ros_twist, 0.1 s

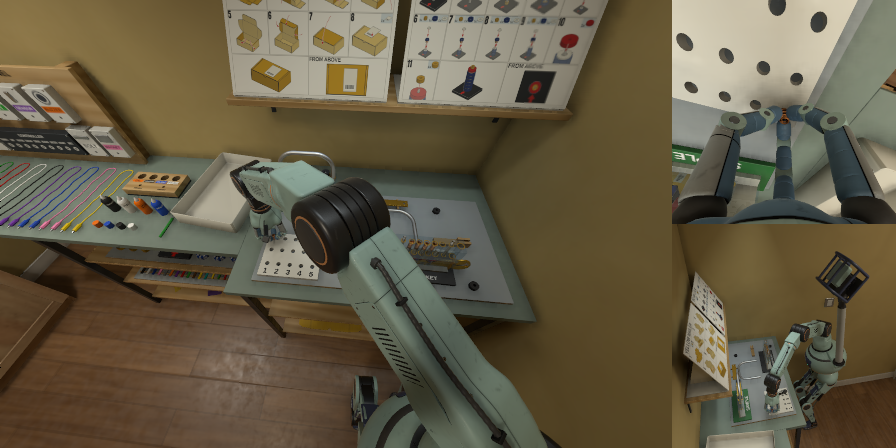R 446 467 41, 1 0 -100, 20 98 1, 7, tips 0 -11 146, 10 6 146, -10 5 146. Base. Camera 47 217 665, 60 6 -80, 10 -100 0

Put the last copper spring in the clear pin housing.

twist: {linear: {x: 0.000, y: 0.000, z: 0.044}, angular: {x: 0.00, y: 0.00, z: 0.00}}
gripper: {position: 0.000}
thumb: {thumb_x: 0.000, thumb_y: 0.000, thumb_z: 0.000}
index: {index_x: 0.000, index_y: 0.000, index_z: 0.000}
middle: {middle_x: 0.000, middle_y: 0.000, middle_z: 0.000}
cmd_vel: {linear: {x: 0.000, y: 0.000}, angular: {z: 0.00}}
